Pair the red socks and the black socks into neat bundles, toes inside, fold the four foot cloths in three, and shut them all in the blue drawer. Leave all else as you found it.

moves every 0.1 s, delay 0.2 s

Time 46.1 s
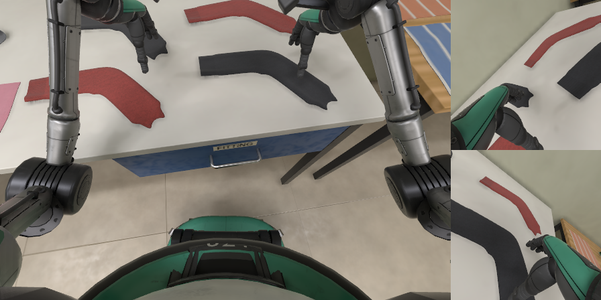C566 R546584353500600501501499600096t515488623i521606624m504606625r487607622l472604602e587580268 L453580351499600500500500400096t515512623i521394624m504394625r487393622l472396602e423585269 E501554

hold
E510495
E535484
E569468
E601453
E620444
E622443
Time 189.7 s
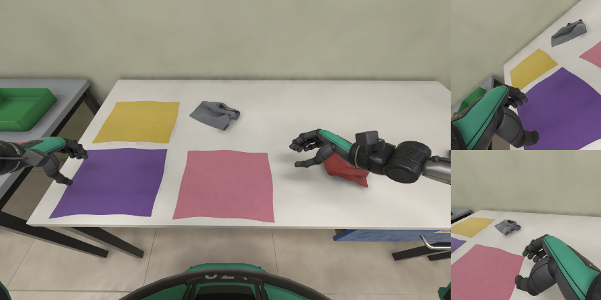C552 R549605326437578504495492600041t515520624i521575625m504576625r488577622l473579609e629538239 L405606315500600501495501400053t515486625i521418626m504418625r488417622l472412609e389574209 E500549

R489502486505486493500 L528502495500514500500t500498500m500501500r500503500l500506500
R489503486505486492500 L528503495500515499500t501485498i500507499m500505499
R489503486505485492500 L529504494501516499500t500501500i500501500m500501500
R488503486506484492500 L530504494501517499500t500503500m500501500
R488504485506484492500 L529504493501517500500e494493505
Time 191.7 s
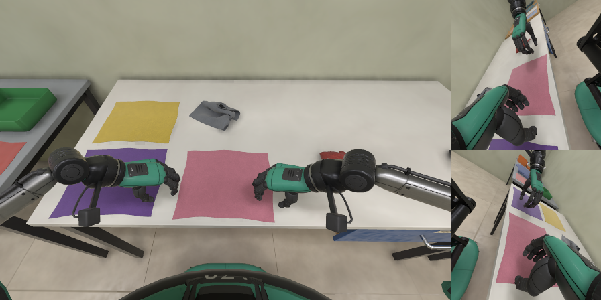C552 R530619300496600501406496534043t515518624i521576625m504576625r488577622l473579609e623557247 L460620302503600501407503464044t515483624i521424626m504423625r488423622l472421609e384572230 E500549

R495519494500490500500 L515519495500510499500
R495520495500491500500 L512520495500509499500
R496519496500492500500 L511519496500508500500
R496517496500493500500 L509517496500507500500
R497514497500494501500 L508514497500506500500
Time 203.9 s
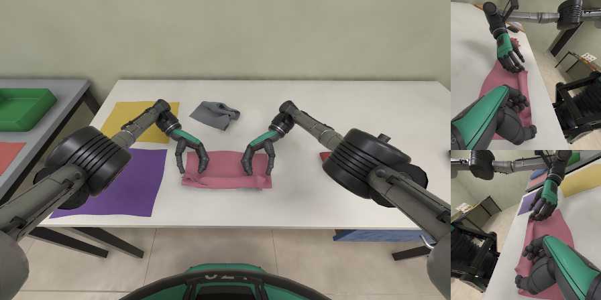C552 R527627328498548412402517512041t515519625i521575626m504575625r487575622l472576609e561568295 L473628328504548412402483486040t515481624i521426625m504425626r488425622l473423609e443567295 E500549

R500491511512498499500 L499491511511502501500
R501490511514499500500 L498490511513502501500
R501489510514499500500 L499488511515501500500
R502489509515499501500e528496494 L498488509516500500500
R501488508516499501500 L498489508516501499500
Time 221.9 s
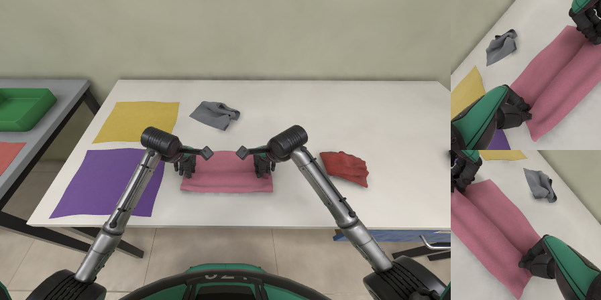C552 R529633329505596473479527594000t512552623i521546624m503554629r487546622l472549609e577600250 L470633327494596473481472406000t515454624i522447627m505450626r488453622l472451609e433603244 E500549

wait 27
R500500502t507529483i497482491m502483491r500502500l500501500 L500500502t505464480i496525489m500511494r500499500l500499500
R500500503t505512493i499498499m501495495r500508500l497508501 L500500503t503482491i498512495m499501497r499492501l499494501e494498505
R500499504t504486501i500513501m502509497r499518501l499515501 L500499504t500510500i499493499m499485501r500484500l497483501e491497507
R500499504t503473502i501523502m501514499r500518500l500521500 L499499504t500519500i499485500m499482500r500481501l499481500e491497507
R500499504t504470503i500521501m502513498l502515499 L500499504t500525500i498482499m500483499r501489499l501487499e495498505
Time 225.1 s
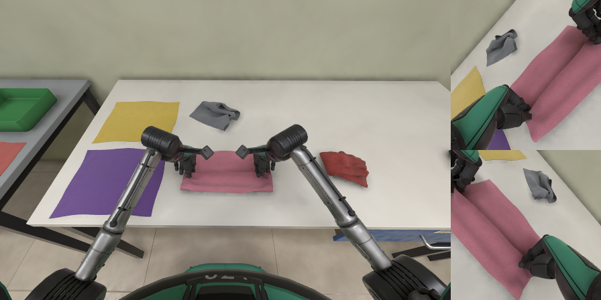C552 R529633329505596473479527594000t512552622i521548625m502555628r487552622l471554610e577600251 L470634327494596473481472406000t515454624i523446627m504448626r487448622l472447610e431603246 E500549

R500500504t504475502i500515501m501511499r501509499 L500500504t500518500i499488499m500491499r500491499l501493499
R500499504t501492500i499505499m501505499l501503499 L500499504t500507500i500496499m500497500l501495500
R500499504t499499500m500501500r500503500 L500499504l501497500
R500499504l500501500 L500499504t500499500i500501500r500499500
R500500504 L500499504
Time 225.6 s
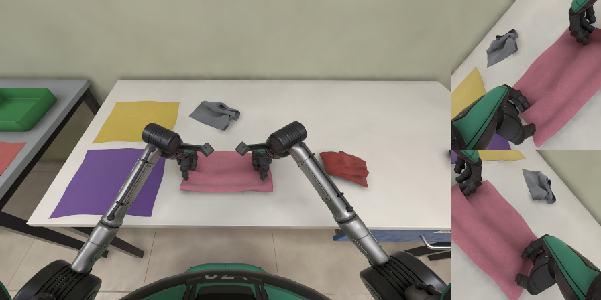C552 R529632332505596473479528594034t516522624i521570625m504571625r488571622l473572609e576599252 L470633330494596473481472406034t515478624i521429625m504429625r487429621l472427610e430602248 E500549

R500500504t500501500 L500499503
R500499503 L500499503
R500499502
L500500501
hold
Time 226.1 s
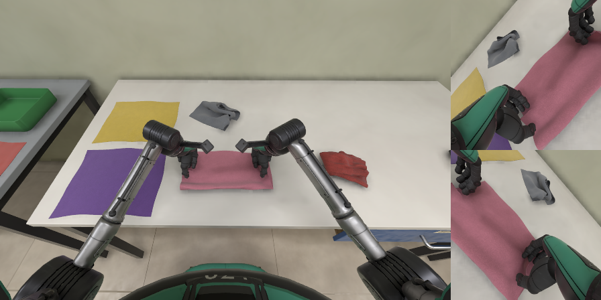C552 R529632334505596473479528594033t515523624i521570625m504571625r487571622l472573609e576599254 L470633331494596473481472406032t515477624i521430625m504430626r487429621l473427609e431601250 E500549

hold
R500494502502500500500 L500494502502500499500
R501489504505500501500 L501488504505500499500
R501487507507500501500 L501486507507500498500
R501489509508500502500 L501488510508500498500
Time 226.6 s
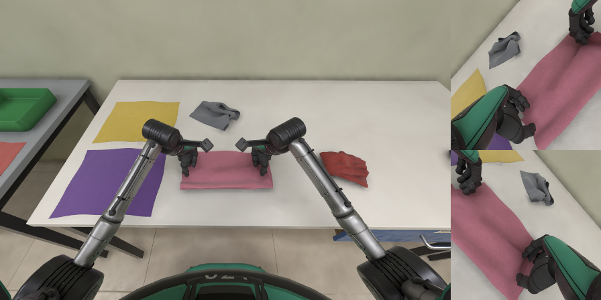C552 R529630335505597476479524595033t515523624i521570625m504571625r487571622l472573609e576599254 L470631332495597476480475405032t515477624i521430625m504430626r487429621l473427609e430601250 E500549

R500493513508501502500 L501493514508499498500
R501497515507501501500 L502497517508499499500
R501499518507501501500 L502499520507498499500
R502499519507501502500 L502499522507498499500
R502499518506502502500 L501499522507499499500
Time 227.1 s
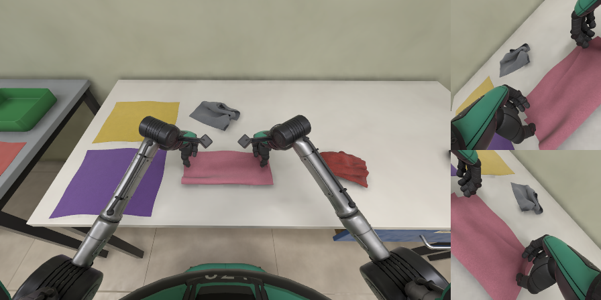C552 R530627342502599489480511597033t515523624i521570625m504571625r487571622l472573609e577599254 L471628341498599489481489402032t515477624i521430625m504430626r487429621l473427609e431601251 E500549

R502499517506502501500 L501499521506499499500
R502500516505501501500 L501499520505499499500
R502500513504500501500 L501499517504499499500
R501500507503500500500 L501500510
L500500503
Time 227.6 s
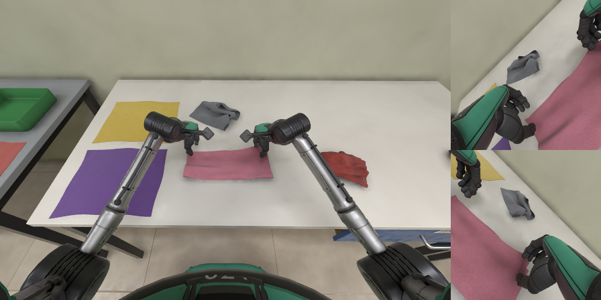C552 R531627351500600499481501598033t515523624i521570625m504571625r487571622l472573609e576598256 L472627352500600499483499401032t515477624i521430625m504430626r487429621l473427609e433600255 E500549

hold
hold
hold
hold
R500500501t500504500i500496500m500495500r500495500l500495500
R500500502
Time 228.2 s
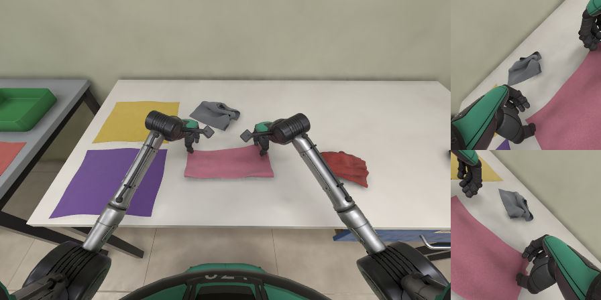C552 R531627352500600500481500598033t515523624i521570625m504571625r487571622l472573609e576598256 L472627353500600500483500401032t515477624i521430625m504430626r487429621l473427609e433600255 E500549

R499500503t500504500i500496500m500495500r500495500l500495500
R499500503t500503500i500496500m500495500r500495500l500495500
R500499503t500503500i500496500m500495500r500495500l500495500
R500499503t500503500i500496500m500495500r500495500l500495500
R500500503t500504500i500496500m500495500r500495500l500495500
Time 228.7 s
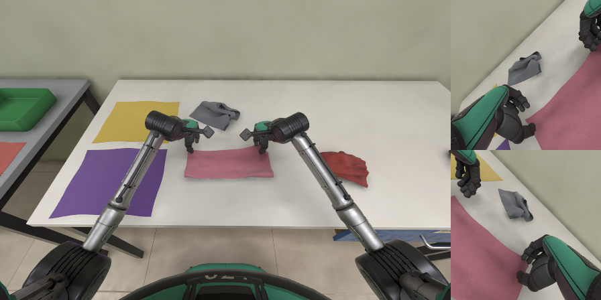C552 R530627353500600500481500598020t515529624i521564625m504562625r487563622l472565609e575598257 L472627353500600500483500401032t515477624i521430625m504430626r487429621l473427609e433600255 E500549

R500501502t500504500i500496500m500495500r500494500l500495500
R500500502t500504500i500495500m500495500r500494500l500495500
R499500503t500504500i500495500m500495500r500494500l500495500
R499500503t500504500i500495500m500495500r500495500l500495500
R500500502t499504500i500495500m500496500l500496500
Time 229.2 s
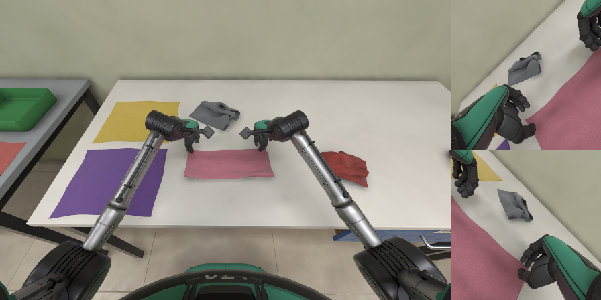C552 R530627355500600500482500598007t516534624i521557625m504554626r487554622l472557609e575598258 L472627353500600500483500401032t515477624i521430625m504430626r487429621l473427609e433600255 E500549

Rt499504500i500495500
Rt500504500
Rt500504500
Rt500503499i500497499m500499499
Rt502515494i499491496m500496497
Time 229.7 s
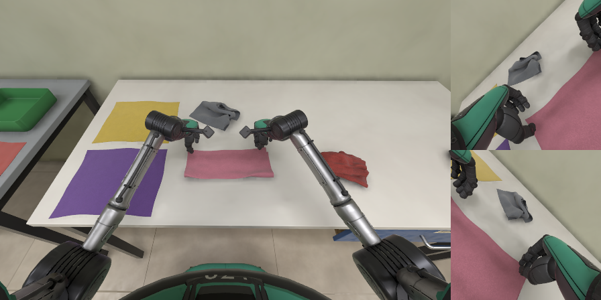C552 R530627355500600500481500598000t515540624i521552626m504551626r487551622l472553609e575598258 L472627353500600500483500401032t515477624i521430625m504430626r487429621l473427609e433600255 E500549

Rt504527487i498484493m500492496
R500499500t506535480i498479490m501490495
R500497498t505533481i496480490
R500493496t505526484i495484491
R500491493i496482490
R499489492m498491495
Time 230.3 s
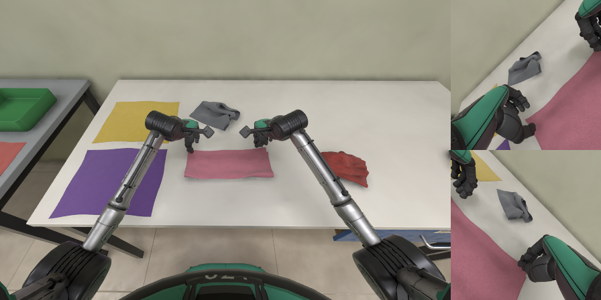C552 R530627355500600500482500598000t515549621i522548625m507549624r487551622l472553609e575598258 L472627353500600500483500401032t515477624i521430625m504430626r487429621l473427609e433600255 E500549

R499488490
R499487489i497483491
R499487488
R499487487
R500488486
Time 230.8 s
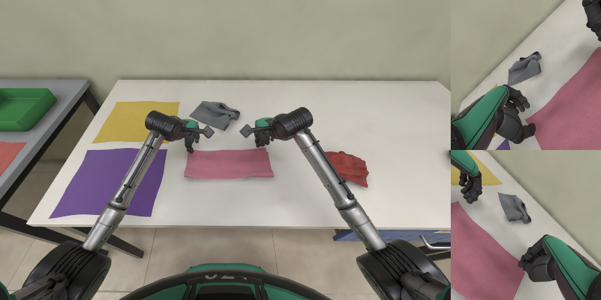C552 R530620350500600500481500598000t513551620i521547624m504549624r487551622l472553609e576598256 L472627353500600500483500401032t515477624i521430625m504430626r487429621l473427609e433600255 E500549

R500489486
R499490485
R499491485
R499492486
R499493488
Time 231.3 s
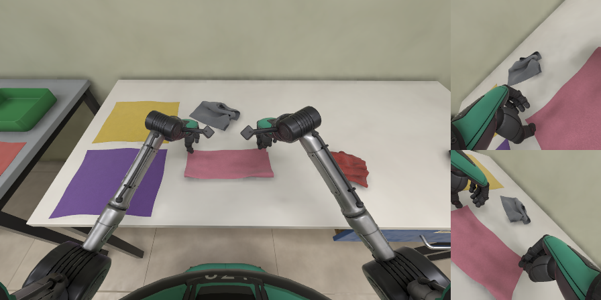C552 R530615342500600500482500598000t513551620i521547624m504549624r487551622l472553609e578599252 L472627353500600500483500401032t515477624i521430625m504430626r487429621l473427609e433600255 E500549

R499494490
R499496491
hold
R500499498
hold
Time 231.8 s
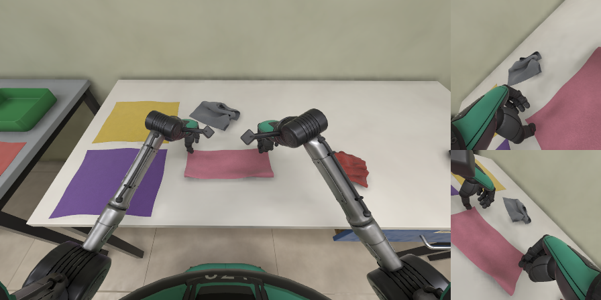C552 R529612337500600500482500598000t513551620i521547624m504549624r487551622l472553609e579599250 L472627353500600500483500401032t515477624i521430625m504430626r487429621l473427609e433600255 E500549

hold
R501501503499500500500t506524485r500501500
R503503506t504510494i499495497m500502499r499509501l498508502
R504504508499500500500t502480504i501519502m500519502r499521501l498520502
R504505509499500500500t502464505i501530502m500533503r500531500l500527500
R504506510498500500500t502463506i501529502m500526502r501523499l501521499
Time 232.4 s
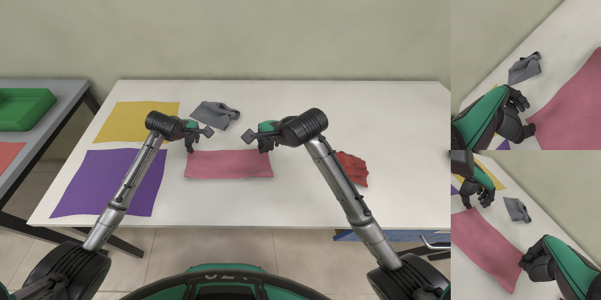C552 R530613338500600499482501598000t513551620i521549624m503551624r487556623l471558611e579599251 L472627353500600500483500401032t515477624i521430625m504430626r487429621l473427609e433600255 E500549

R504506511t501474501i499521499m501515499r501513499l501513498
R505507511498500500500t500488499m501507499l501507499
R505509511498500499500l501504499
R504510511498500499500
R504510510498500500500
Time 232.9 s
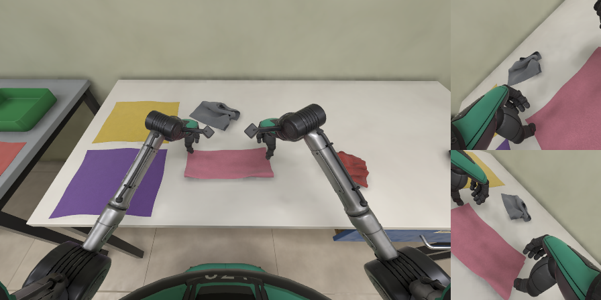C552 R532616344500600495481505598058t515511625i521584625m504583626r487584622l472586610e578598255 L472627353500600500483500401032t515477624i521430625m504430626r487429621l473427609e433600255 E500549

R504511509498500500500
R503511508498500500500
R502511506498500499500
R502512505498501499500
R501512504
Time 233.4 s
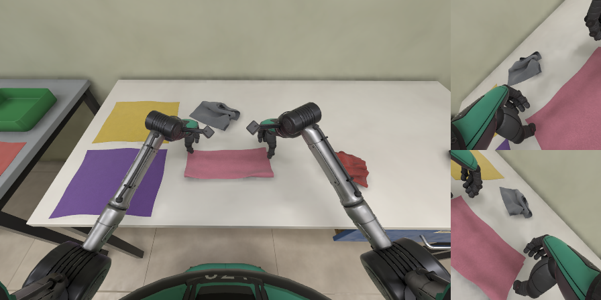C552 R534622348501600491481509598060t515510624i521585625m504584626r487584622l473587609e577597258 L472627353500600500483500401032t515477624i521430625m504430626r487429621l473427609e433600255 E500549

R501512503
R501512502
R501512501
R500511501
R500510500
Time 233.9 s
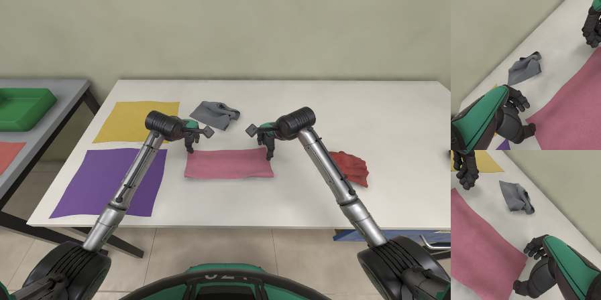C552 R535628350502599490482511598060t515510624i521585625m504584626r487584622l473587609e576597258 L472627353500600500483500401032t515477624i521430625m504430626r487429621l473427609e433600255 E500549

R500509500
R500507500
hold
R500501500
hold
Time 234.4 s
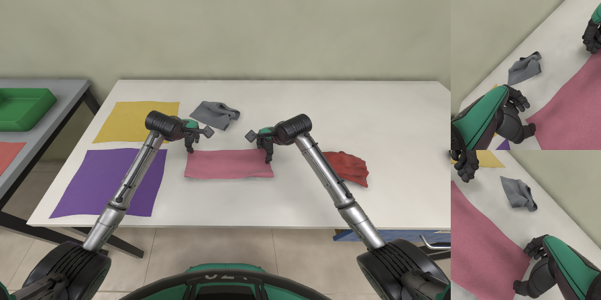C552 R535633350502599490482510598060t515510624i521585625m504584626r487584622l473587609e576598257 L472627353500600500483500401032t515477624i521430625m504430626r487429621l473427609e433600255 E500549

hold
R500501499
R500503499
R500504498
R500504498
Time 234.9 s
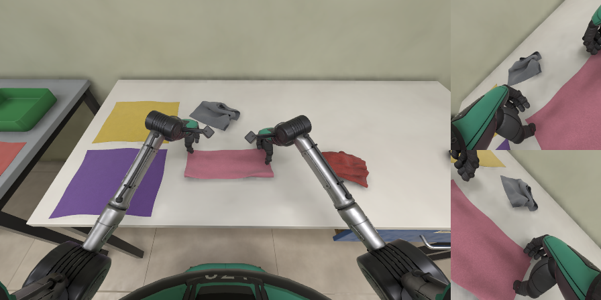C552 R535634350502599490482510598060t515510624i521585625m504584626r487584622l473587609e576598256 L472627353500600500483500401032t515477624i521430625m504430626r487429621l473427609e433600255 E500549

hold
hold
hold
R500502501i500499500
R500502503
R500501505
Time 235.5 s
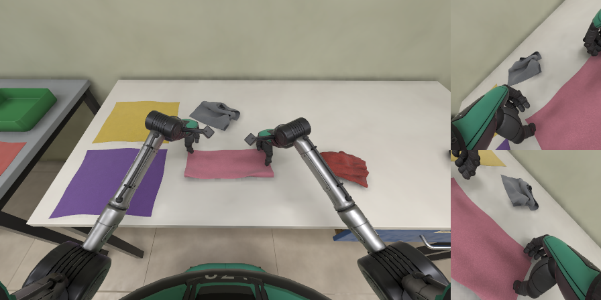C552 R535635350502600490482510598060t515510624i521584625m504584625r487584622l473587609e576598256 L472627353500600500483500401032t515477624i521430625m504430626r487429621l473427609e433600256 E500549

R500501506
R499501508i500501501m499502500
R499501509
R500501509
R500502509i500503500
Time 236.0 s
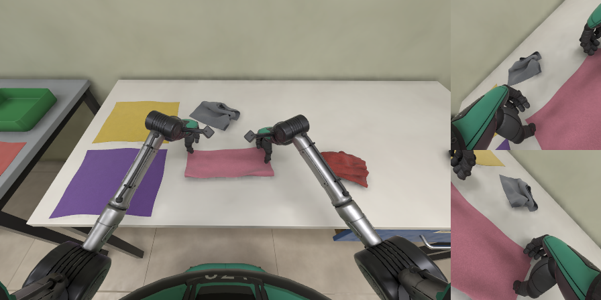C552 R535635354502600490482510598059t515509624i521582626m504584625r487584622l473587609e575598259 L472627353500600500483500401032t515477624i521430625m504430626r487429621l473427609e433600256 E500549

R500502509499500500500m500501500
R500502508
R500502508i500504500
R499502507m501500500
R499502506
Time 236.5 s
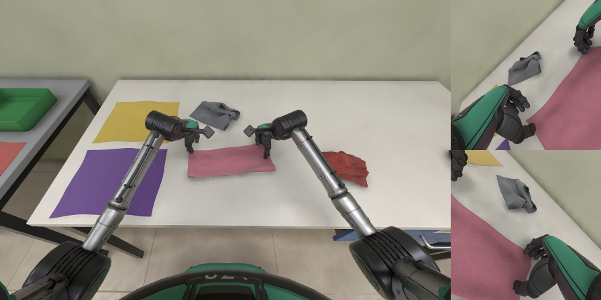C552 R534635358502599490482510598060t515509624i521583626m503585625r487584622l473587609e573596263 L472627353500600500483500401032t515477624i521430625m504430626r487429621l473427609e433600256 E500549

R500502505
Ri500504499
hold
Rm500500501
Ri500502500
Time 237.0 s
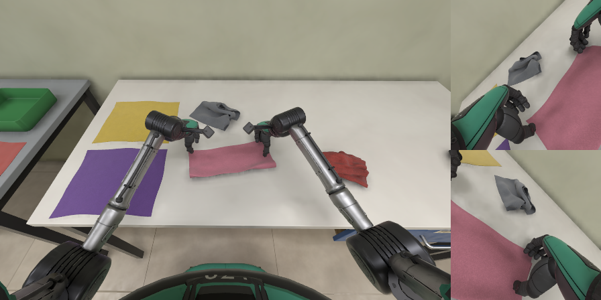C552 R534635360502599490482510598061t515509624i521586625m505584625r487584622l473587609e573596264 L472627353500600500483500401032t515477624i521430625m504430626r487429621l473427609e433600256 E500549

R500501500t500503500i500497500m500498500r500497500l500497500 Lt500498500i500502500m500503500r500503500l500502500
R500500500500499500500t500509500i500490501m500492500r500492500l500492500 Lt500495500i500504500m500505500r500505500l500504500
R500499500t500512500i500487500m500488500r500488500l500488500 L500500501500499500500i500504500l500504500
R500497500500498500500t500511500i500488500m499488500r500488499l500489500 L499500501500498500500t500495499m500502499
R500495500501498501500t500502500i500499500m499499500r500495499l500496500 L499501501499498500500t501486496i500507498m500504498
R499494500501498501500t501514497i500493499m500497499r500496500l500496500 L499502501499497500500t500498500i500501500m500501500
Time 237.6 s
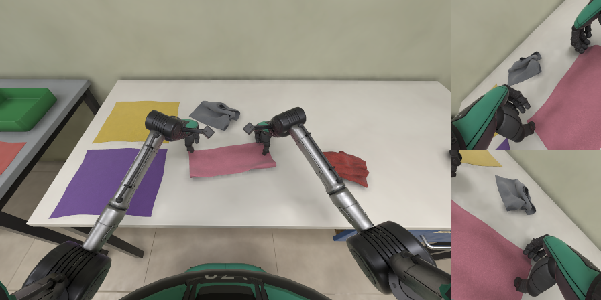C552 R534635360502599490481510598041t515519624i521575625m504574625r487574622l473576609e573596264 L472627353500600500484500401024t515472624i521433625m504434625r487433621l473431609e433600255 E500549

R499495501501497500500t500502500i500496500m500497500l500498500 L500502501499497500500t501494499i500504499m500502500e496498504
R499496502502497500500t500502500 L500502501499497500500t499507502i500497501m500498501e492496505
R499497502502497500500t500505500i500497500m500498500r500497500l500497500 L498503502499497500500i500498501e493496505
R499497502502497501500t502521494i500490497m500495498r500500499l500499500 L499503502499497500500
R499498503501497501500t500501500i500499500m500499500r500501500 L499504502499497500500
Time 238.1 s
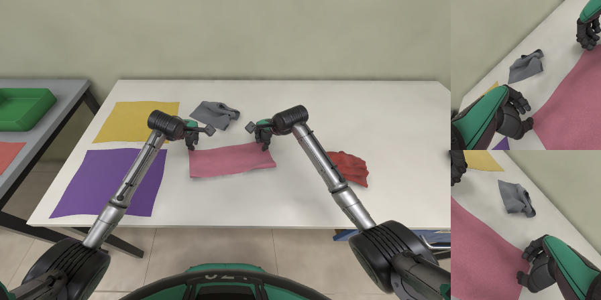C552 R534633360502600493476507597028t515526624i521569625m504569625r487568622l473571609e574595264 L471629354500600498489498401017t515468623i521436625m504436625r487434621l473432609e431599257 E500549

R499499504501497500500t499491502i500503501l500501500 L500504502
R498500505501497500500 L500505502500498500500
R497501506501498501500 L500505502
R497502508501498501500 L500506501
R497503509 L500506501
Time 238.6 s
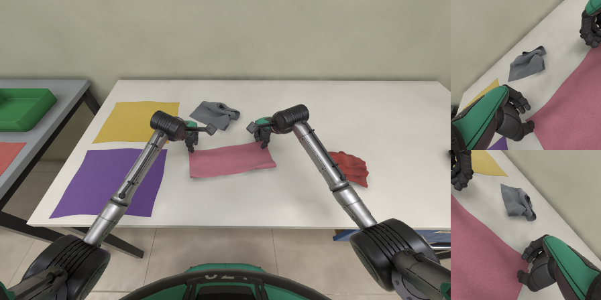C552 R533632363501600495471505596026t515527624i521567625m504568625r487569622l473570609e574594266 L471631355500600497494497400022t515471624i521435626m504435625r487434621l473432609e432599258 E500549

R497503509501499500500 L500506501
R497503508501499500500 L500504501
R497502506 L500503500
R498501503 L500502500
hold
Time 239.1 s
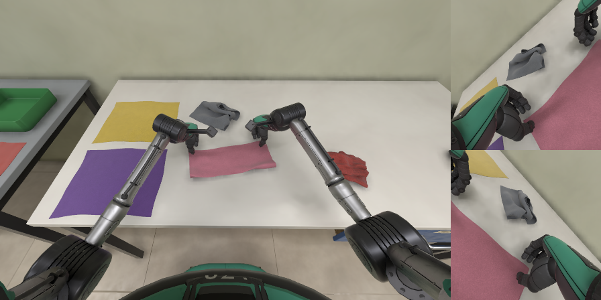C552 R531634367501600496469504595027t515526624i521568625m504568625r487569622l473570609e572593269 L471634355500600497494497400022t515471624i521435626m504435625r487434621l473432609e433599258 E500549

hold
hold
R500502500 L500502500
R500505499 L500505499
R500507498 L500507499
R500506498 L500506499
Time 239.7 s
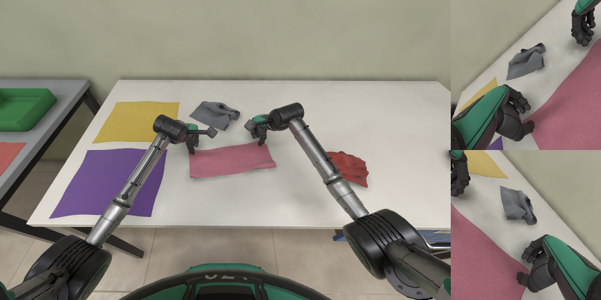C552 R531634368501600496469504595027t515526624i521568625m504568625r487569622l473570609e571593269 L471635355500600497494497400022t515471624i521435626m504435625r487434621l473432609e433599258 E500549

hold
Ri500501500 L501501499
hold
L500501500t501501500
Rt501499500
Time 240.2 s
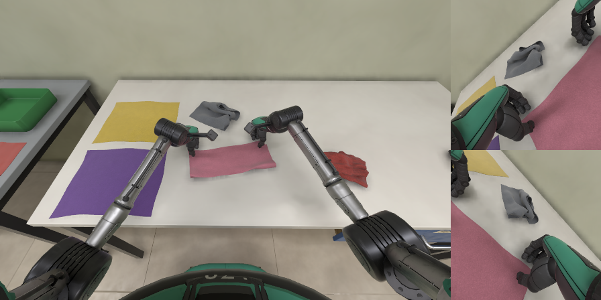C552 R531636367501600497469503595027t515526624i521568625m504568625r487569622l473570609e571594269 L471637355500600497494497400022t515472624i521435625m504435625r487434621l473432609e433599257 E500549

Ri501501501
L500502500t501501501
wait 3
Rt500502500i500497500m500498500r500497500l500497500 Lt501497500i500503500m500503500r500503500l500503500
Rt500504500i500495500m500495500r500494500l500495500 Lt500495500i500505500m500505500r500505500l500505500
Ri500494500 Lt500494500i500506500m500505500r500505500l500505500
Rt500504500i500494499m500495500r500494500l500495500 Lt500494500i500506500m500505500r500505500l500505500
Rt500504500i500494499m500495500r500494500l500495500 Lt501494500i500506500m500505500r500505500l500505500
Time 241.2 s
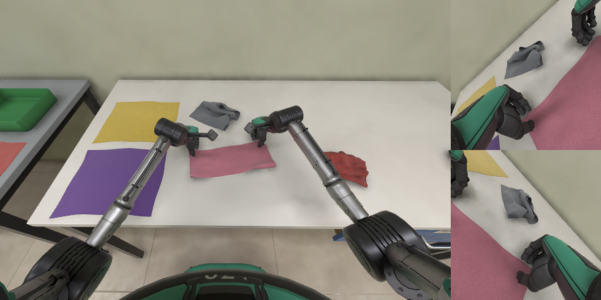C552 R531636368501600497469503595020t515529624i521563626m504563625r487563622l473566609e571594269 L471637355500600497494497400013t514468625i521440626m504440625r487439622l473437609e433599257 E500549

Rt500504500i500494500m500495500r500494500l500495500 Lt501493500i500506500m500505500r500505500l500505500
Rt500504500m500495500r500494500l500495500 Lt501493500i500506500m500505500r500505500l500506500
Rt500505500i500496500m500495500r500494500l500495500 Lt501492499i500507499m500506500r500505500l500506500
Rt500505500i500494500m500495500r500494500l500495500 Lt501495498i500507498m500506499r500505500l500506500
Rt500506500m500495500r500494500l500495500 Lm500507499r500505500l500506500
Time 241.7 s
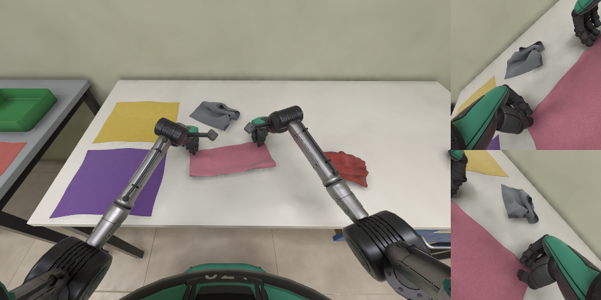C552 R531636367501600496469504595010t515532625i521556626m504556625r487555622l473558609e571594269 L471637355500600497494497400001t515463626i521448626m504446626r487446622l473445610e433599258 E500549

Rt500507499i500494499m500495500r500494499l500494500 Lt500496499i500501500m500502499r500505500
Rt500508499i500493498m500495500l500494500 Lt501482494i499507497m500503498r500504500
Rm500495500 Lt504468486i498514494m501506496
Rt502517494i498492497m501496498 Lt506462478i498520490m501509495
Rt504532486i497484493m501492495 Lt507466480
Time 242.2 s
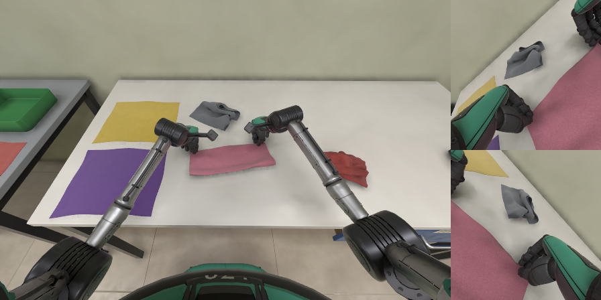C552 R531636367501600496469504595000t515535625i522550625m504550626r487547621l473550610e571594269 L471637355500600497494497400000t513455623i522451625m504451624r487453622l473451610e433600257 E500549

Rt506542477i497479489m501489493 Lt507467481m501510495
Rt505539479i497479489
Rt504534480i497481490 Li498520489
hold
hold
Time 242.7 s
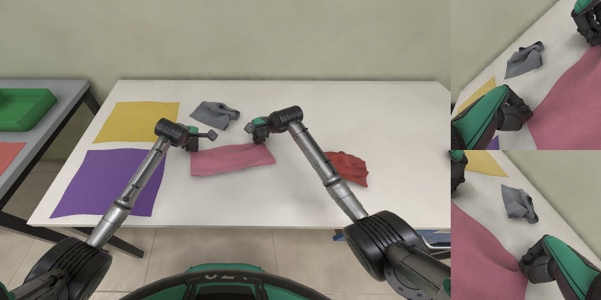C552 R531636367501600496469504595000t515544623i522548625m503550626r487547621l473549610e571594269 L471637355500600497494497400000t513451622i521452625m505449625r487453622l473451610e433600257 E500549

Rt505533481
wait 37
R501499500 L499499500
R501496499 L499496499
R500492499 L500492499
R500489498 L500489498
R500488498 L500487498
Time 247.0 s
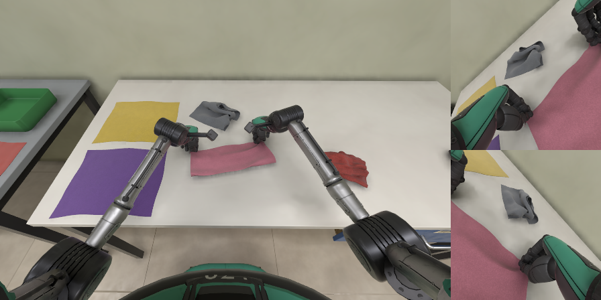C552 R531635367501600496469504595000t515545623i522549625m503550626r487547621l473549610e572594268 L471636355500600497494497400000t513451622i521452625m505449626r487453622l473451610e433599257 E500549

R500489497 L500488497
R500490498 L500490498
R500492499 L500492499
R500495499
L500498500
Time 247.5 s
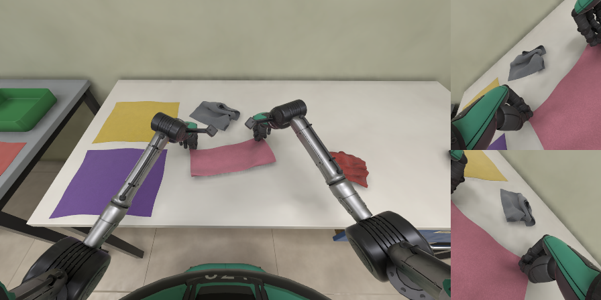C552 R531629366501600496469504595000t515545623i522549625m503550626r487547621l473549610e573593268 L471630354500600497494497400000t513451622i521452625m505449626r487453622l473451610e432599257 E500549

Lt504485493i499510496m500506497r500496500l500496500
hold
Lt504486494i498510496
Lt502499500i498503499m500502499
Lt502498500
